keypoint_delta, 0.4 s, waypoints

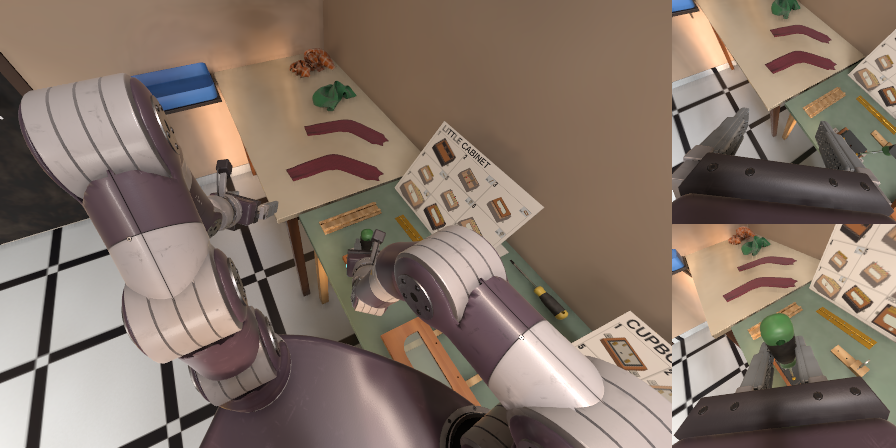R 80 659 413, 6 53 85, 100 -1 -6, 32. L -201 555 474, 17 66 73, 96 5 -27, 94. Base. Camera 866, 0 81 59, 100 0 0

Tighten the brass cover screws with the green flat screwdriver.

R501502499530499498469500501 L500500500500500500500500500 B500500500
